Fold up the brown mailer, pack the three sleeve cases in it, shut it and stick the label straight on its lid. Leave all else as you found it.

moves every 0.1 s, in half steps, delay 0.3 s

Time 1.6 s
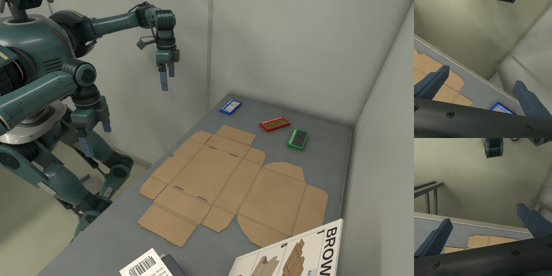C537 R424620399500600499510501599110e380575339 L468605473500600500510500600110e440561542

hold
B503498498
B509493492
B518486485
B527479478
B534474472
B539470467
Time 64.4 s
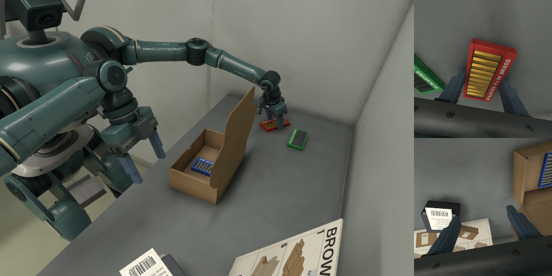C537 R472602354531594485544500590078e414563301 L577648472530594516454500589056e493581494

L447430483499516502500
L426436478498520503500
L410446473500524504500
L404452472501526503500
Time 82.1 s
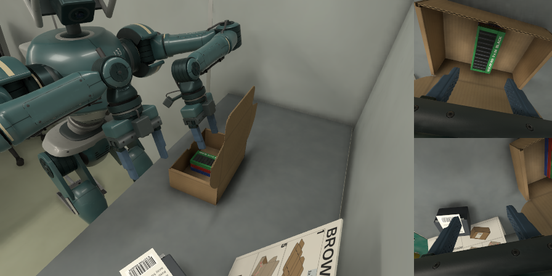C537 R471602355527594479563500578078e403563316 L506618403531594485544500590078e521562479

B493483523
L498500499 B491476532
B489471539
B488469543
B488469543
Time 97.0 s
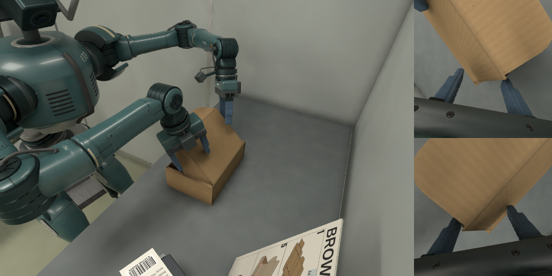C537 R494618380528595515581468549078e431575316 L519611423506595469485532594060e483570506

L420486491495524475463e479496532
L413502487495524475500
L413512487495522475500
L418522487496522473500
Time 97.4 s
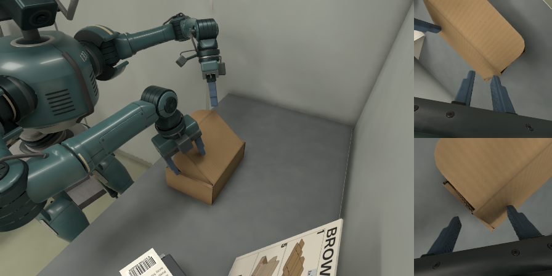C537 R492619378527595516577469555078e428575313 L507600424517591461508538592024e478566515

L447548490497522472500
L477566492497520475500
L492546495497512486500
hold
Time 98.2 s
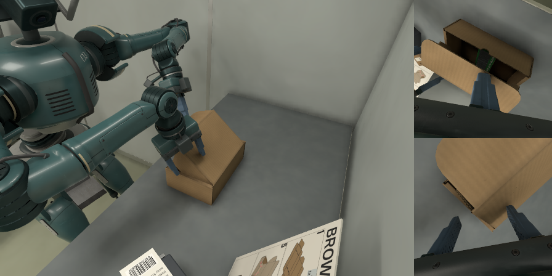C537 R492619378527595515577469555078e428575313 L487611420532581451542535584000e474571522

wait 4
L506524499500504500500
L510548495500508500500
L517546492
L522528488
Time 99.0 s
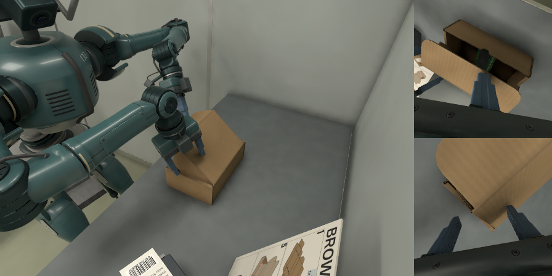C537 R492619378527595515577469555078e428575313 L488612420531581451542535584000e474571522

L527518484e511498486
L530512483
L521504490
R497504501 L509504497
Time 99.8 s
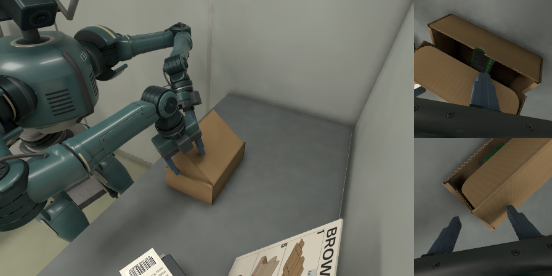C537 R492619378527595515577469555078e428575313 L495621416530581450545535582000e476575519

R487526506 L478504524
R491522503 L471478541
R491526503 L482452557
R491530503 L500436562
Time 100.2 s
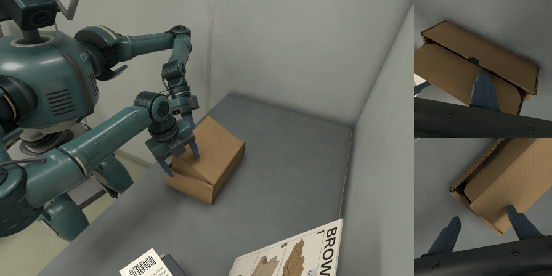C537 R488624380529595514579468552078e427577312 L492627418529581450545534582000e476577520

R493530503 L505456541
R493528503 L501484513
R496528502
R497528501
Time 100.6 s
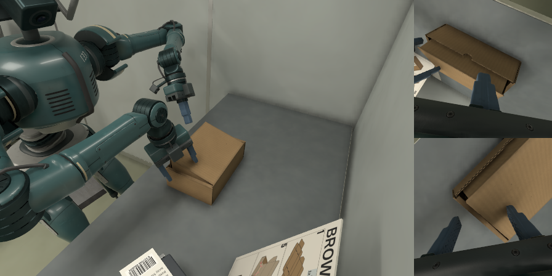C537 R487628380529595514579468552078e427579312 L489620427530581450545535582000e466575531

R497518501
R497506501
R497490501
R497476501
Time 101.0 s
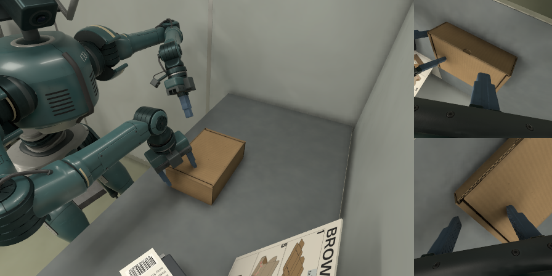C537 R486634381528595514579468552078e427582312 L489616431530581450545535582000e464574533

R502476501499500502500
hold
hold
hold
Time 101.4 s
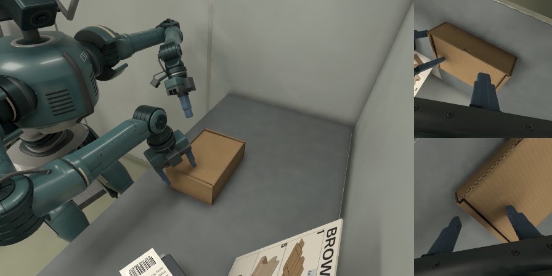C537 R486632381528595514579469553078e427581312 L490616431530581450545535582000e464574533

R495472485501508498472 L533488526513502499540
R491450470501516498500 L565476554523502498540
R487458458502524497500 L574468562524502499540
R485478453502530494500 L575468560524502499540
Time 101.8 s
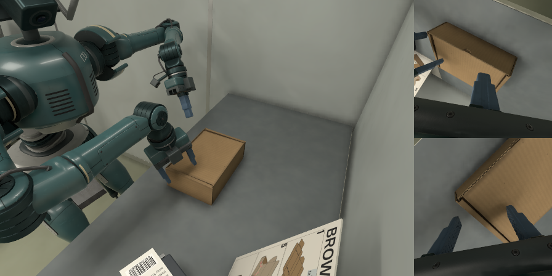C537 R486631381527595514579469553078e427580312 L489616431530581450545535582000e464574533

R484486447502532494500 L575470560525502497540
R484490444504534493500 L577470561527502498540e512482489
R485492445504534493500 L576468563526502500540e516480482
R484494447504532493500 L570470557524502499535e514478483
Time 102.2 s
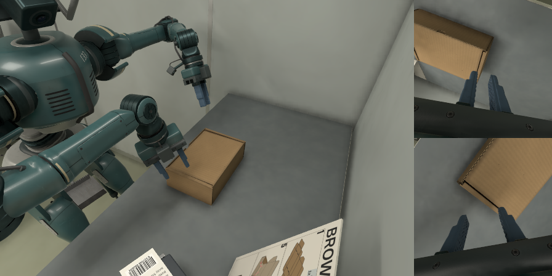C537 R484622372533594510586466538050e421577307 L505610443530589464546519586025e464572533

R484494447505532492500e450498475 L544484535e511490486
R483492446505532492500 L514494511506500499500e506500494
R483490446504532491500 Le501498498
R484494447507532490500
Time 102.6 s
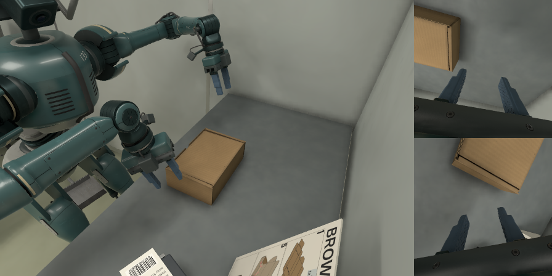C537 R480620360540592504591460514050e411577300 L521603457529594481548502588061e467568530

R484492447508532488500
R484490447508532488500
R484492447509532489500
R483492446509530489500
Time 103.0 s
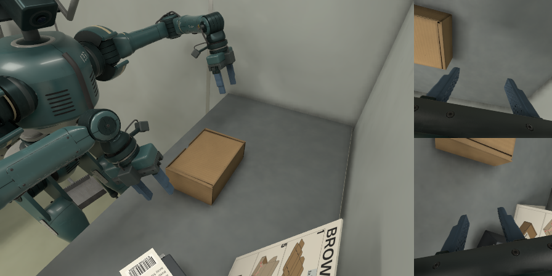C537 R477619350546589498589454493050e399577295 L523602459530594484548500587078e467567529

R483492446508530488500
R484492447509530487500
R484494447511530486500 L500500500
R484498447511528486500
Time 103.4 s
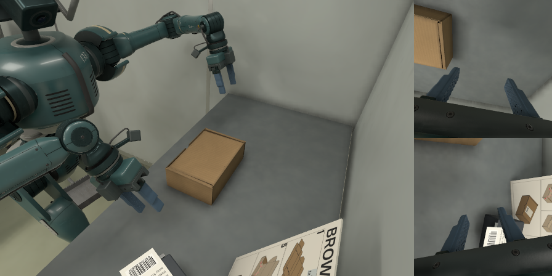C537 R473617338552585492579448468050e387578291 L523602458530594484548500588078e467567529

R485510450510524488500
R487524458507520490500
R492520476503512495500
hold
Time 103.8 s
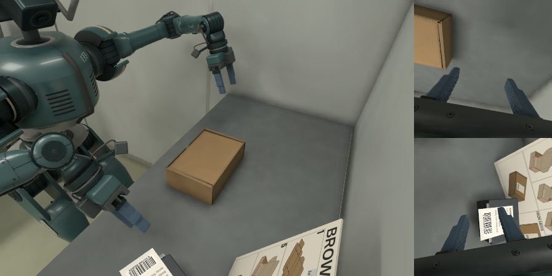C537 R469615326558580485564444447050e375579290 L523602458530594484548500588078e467567529

hold
R500500500
R501504498
R505524489
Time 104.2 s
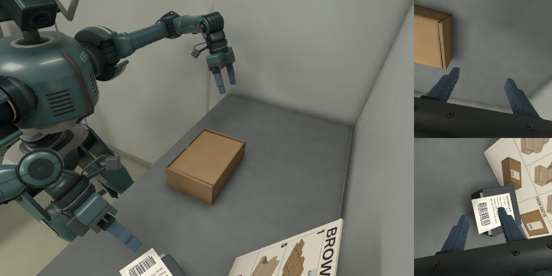C537 R467618318561577482553443438050e368580290 L523602458530594484548500588078e467567529

R507544478
R510550478
R512544482
R516530482
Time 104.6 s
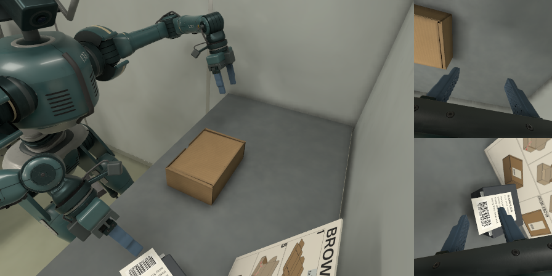C537 R467621317561577482554443438050e368580290 L523602458530594484548500588078e467567529

R520514480e508498498
R515494484500502500500e508490498
R508478491
R503474495
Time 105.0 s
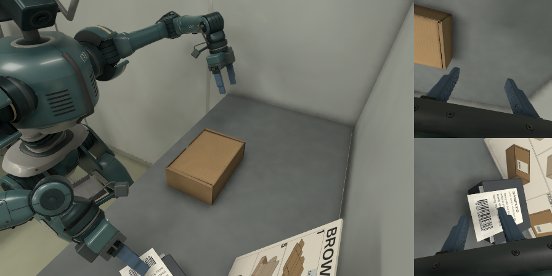C537 R471631312561577481554443438050e369582290 L523602458530594484548500588078e467567529

R503478495
R502488497
hold
hold
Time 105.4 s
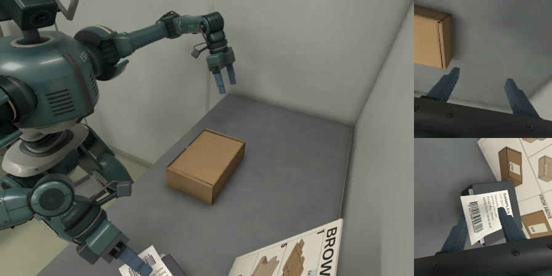C537 R472627310561577481553443438050e370581290 L523602458530594484548500588078e467567529

hold
R500500500500500500460
R500500500500500500460
R500500500500500500460
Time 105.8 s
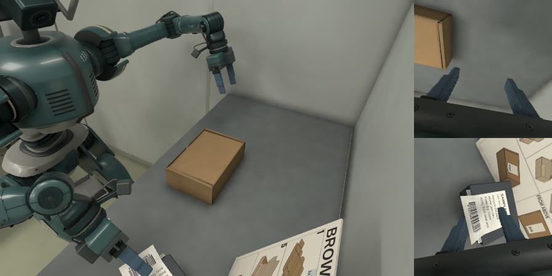C537 R473625310561577481553443438050e370580290 L523602458530594484548500588078e467567529

R500500500500500500461
hold
hold
hold
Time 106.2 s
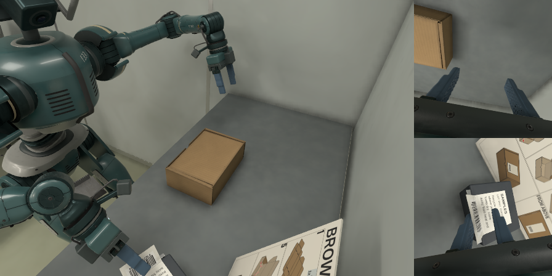C537 R473625310561577481553443438030e370580290 L523602458530594484548500588078e467567529

hold
hold
hold
R500490500
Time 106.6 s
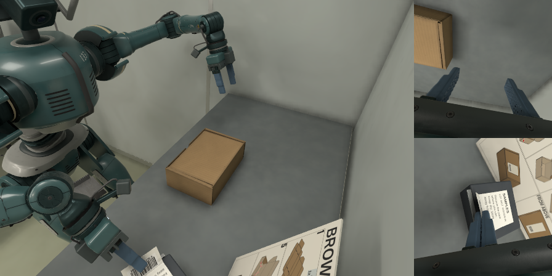C537 R472625310561577481553443438000e370580290 L523602458530594484548500588078e467567529

R500472500
R500450500
R500434500
R500422500
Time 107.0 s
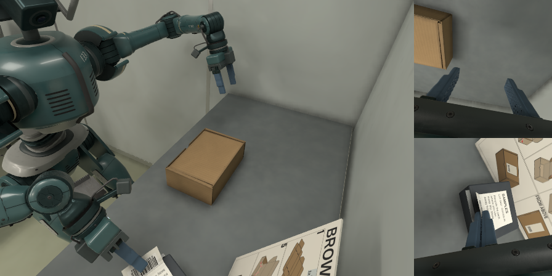C537 R473625310561577481553443438000e370580290 L523602458530594484548500588078e467567529

R500414500
R506434523498496496500
R519472567494490491500
R527500598491488487500
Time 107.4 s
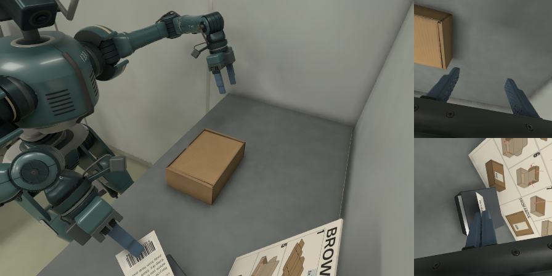C537 R473611310561577481553443438000e371577290 L523602458530594484548500588078e467567529

R529508607490486486500e566502505
R530508605490486486500e577500509
R530506605491486485500e583504515
R529508607490488486500e593508522
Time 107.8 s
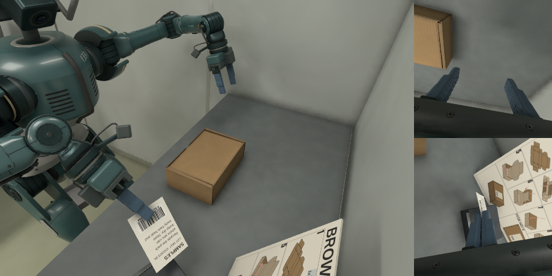C537 R477602325567572482553436444000e379576290 L523602458530594484548500588078e467567529

R528506604490488486500e596506531
R527504606490488486500
R527504606490488486500
R530506605490488486500
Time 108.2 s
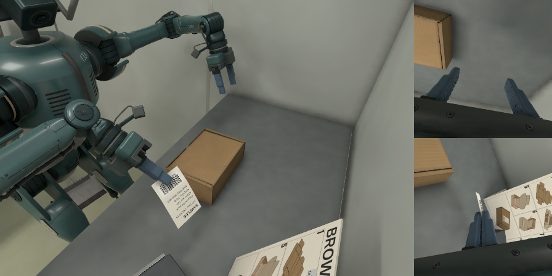C537 R484604349576563484551426455000e398577294 L523602458530594484548500588078e467567529

R528508604488488485500
R528506604488488485500e585502579
R527506606488490485500
R527516598490490486500
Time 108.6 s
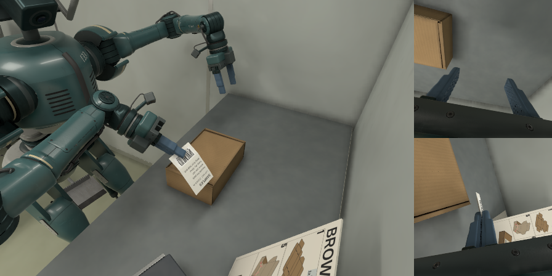C537 R490605372584553486546418466000e420579306 L523602458530594484548500588078e467567529

R523534586492492490500e555488581
R516534560493494493500e539472561
R507516526e514484526
R500504504
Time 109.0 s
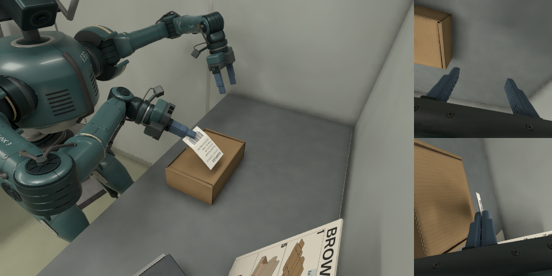C537 R496608395590542489539411477000e437581324 L523602458530594484548500588078e467567529

hold
hold
R497518501e502494501
R494538501e506488513
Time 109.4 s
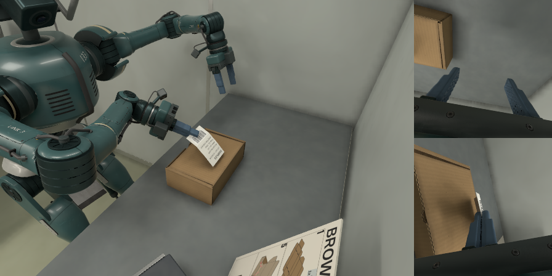C537 R497612400591540489537409480000e442577332 L523602458530594484548500588078e467567529

R496542502e507486514
R496538502e508484517
R493538503e509484520
R493538503e509488520
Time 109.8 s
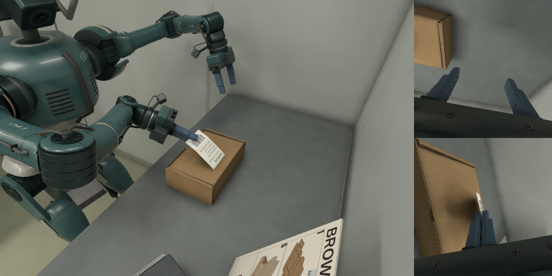C537 R497617400591539489537409480000e442576333 L523602458530594484548500588078e467567529

R496532502501502503500e508494522
R497524501e506492516
R497514501500500500500
hold
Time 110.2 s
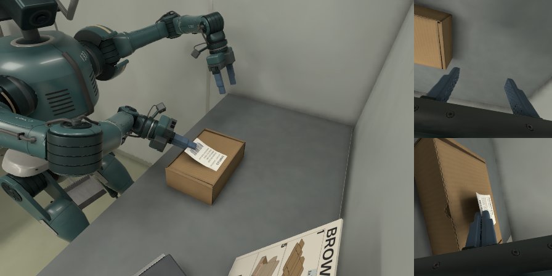C537 R496624401591539489537409480000e444573337 L523602458530594484548500588078e467567529

hold
hold
hold
hold
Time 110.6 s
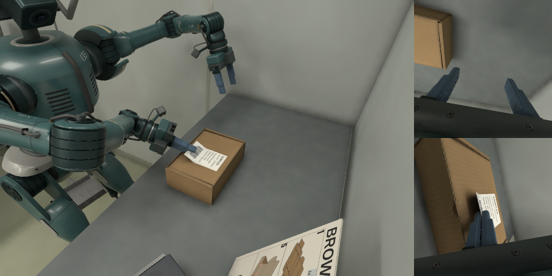C537 R496627401591539489537409480000e445572340 L523602458530594484548500588078e467567529

R500496500500500500513
R497492501
R496492502
R493496503
R487496506e502492511
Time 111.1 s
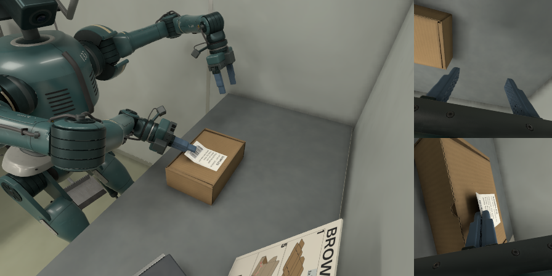C537 R495627401591539489537409480005e445572340 L523602458530594484548500588078e467567529

R479494510e505482515
R469490518e507474526
R463488521e508470536
R475492513e505478522
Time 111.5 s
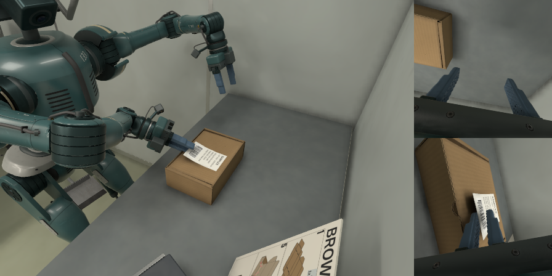C537 R494626402591540489537409480013e445571340 L523602458530594484548500588078e467567529

hold
hold
hold
R502480501514498523540
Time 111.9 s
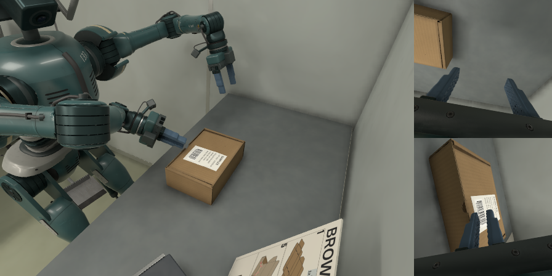C537 R487623406591539489537409480013e447566346 L523602459530594484548500588078e467567529

R504460498528494542540
R516460489532494549540
R532478483531496551532
R544494480531496551500
R544508480531498551500
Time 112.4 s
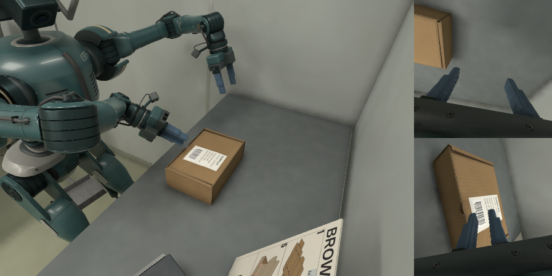C537 R488619405584554495551419472024e443562338 L523602459530594484548500588078e467567529

R540520483530500553500
R534532488526500555500
R523542498523500557500
R510546507519500552500
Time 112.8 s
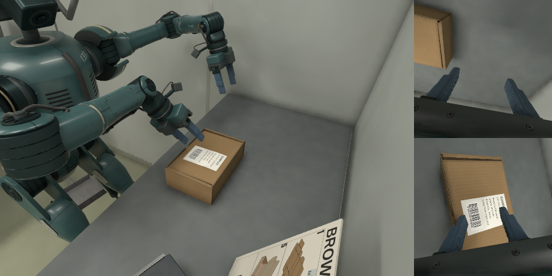C537 R496618401556581514578453457056e436562325 L523602458530594484548500588078e467567529

R503544507511500531500
R501538503
R500522500
R501514498499500502500
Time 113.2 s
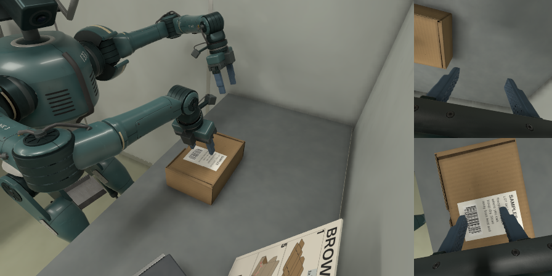C537 R501625400523593528588492452056e440572328 L523602458530594484548500588078e467567529

R513500491
R526486486
R535488482
R530502483
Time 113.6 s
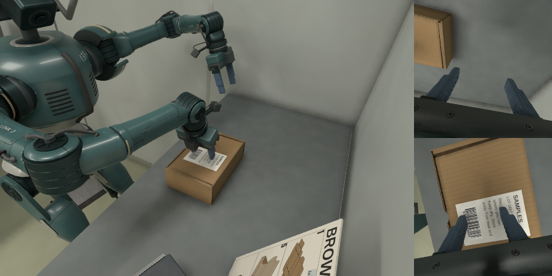C537 R502629400516594531588501452055e440574329 L523602458530594484548500588078e467567529

R518516490
R507520497
R500518500
hold
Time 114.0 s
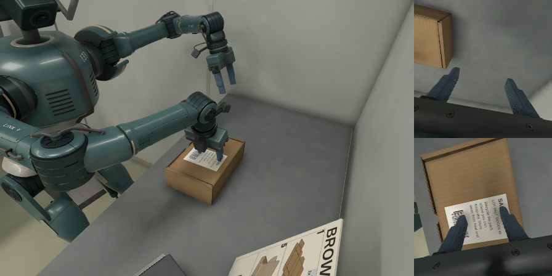C537 R508628397515594531588502452056e442575332 L523602458530594484548500588078e467567529

hold
R501488498501500503525
R498458499
R482434495
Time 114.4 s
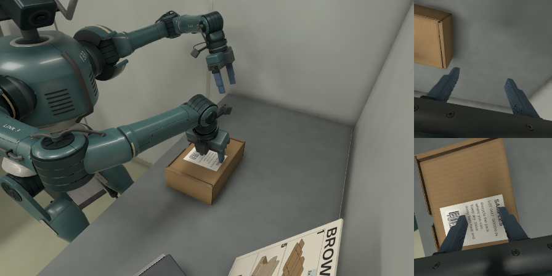C537 R509629396516594531588501452055e442575332 L523602458530594484548500588078e467567529

R460430488
R453430484
R455438488
R473462494
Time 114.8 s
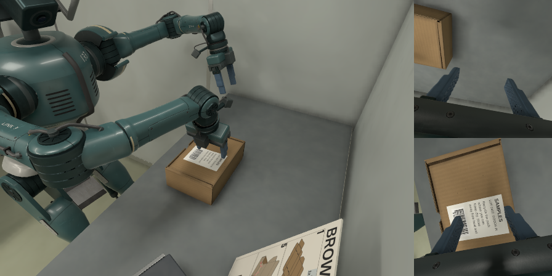C537 R507622396515594531588502452075e441571331 L523602459530594484548500588078e467567529

R492488497
hold
hold
hold
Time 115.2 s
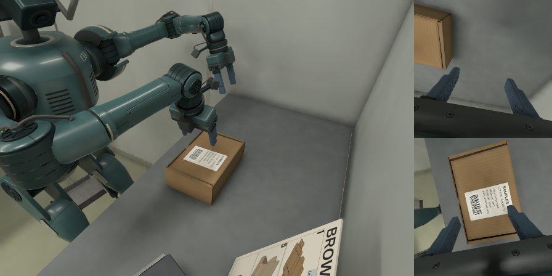C537 R499609393515594531588502452080e436565324 L523602458530594484548500588078e467567529

hold
hold
hold
hold
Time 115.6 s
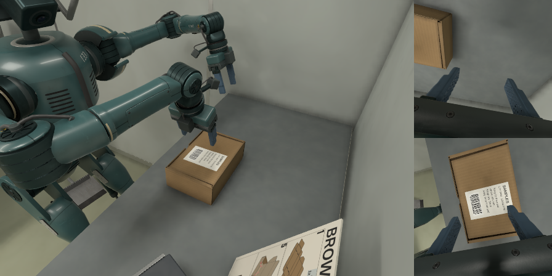C537 R499609393515594531588502452080e436565324 L523602458530594484548500588078e467567529

hold
hold
hold
hold
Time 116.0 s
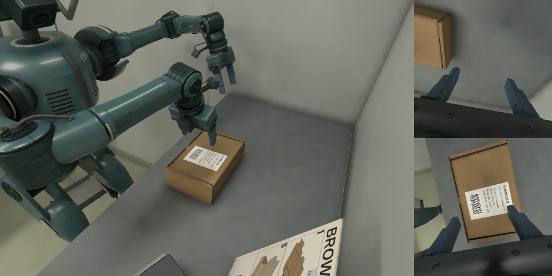C537 R499609393515594531588502452080e436565324 L523602458530594484548500588078e467567529

hold
hold
hold
hold
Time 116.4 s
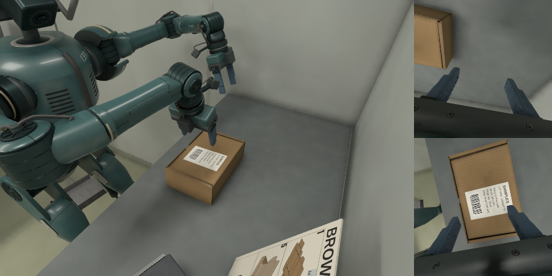C537 R499609393515594531588502452080e436565324 L523602458530594484548500588078e467567529

done
